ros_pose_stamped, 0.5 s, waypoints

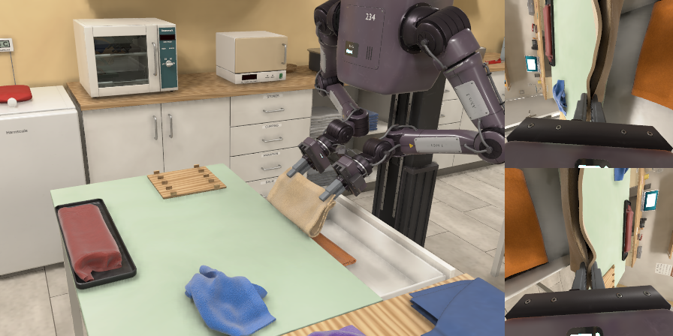R 275 -89 892, 81 0 -59, 59 0 81, 8. L 277 93 892, 81 -1 -58, -58 0 -81, 7. Base. Camera 1031 1100 1482, -43 -82 -38, -89 45 2
right_pose: {position: {x: 0.2755, y: -0.0893, z: 0.8916}, orientation: {x: 0.631, y: 0.629, z: 0.321, w: 0.321}}
right_gripper: {position: 0.0080}
left_pose: {position: {x: 0.2773, y: 0.0930, z: 0.8916}, orientation: {x: -0.628, y: 0.630, z: -0.325, w: 0.320}}
left_gripper: {position: 0.0070}
base: {forward: 0.0000, left: 0.0000, turn_left: 0.000}

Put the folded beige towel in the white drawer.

right_pose: {position: {x: 0.2719, y: -0.0899, z: 0.8410}, orientation: {x: 0.643, y: 0.637, z: 0.299, w: 0.301}}
right_gripper: {position: 0.0070}
left_pose: {position: {x: 0.2740, y: 0.0936, z: 0.8408}, orientation: {x: -0.641, y: 0.641, z: -0.300, w: 0.297}}
left_gripper: {position: 0.0050}
base: {forward: 0.0000, left: 0.0002, turn_left: 0.000}
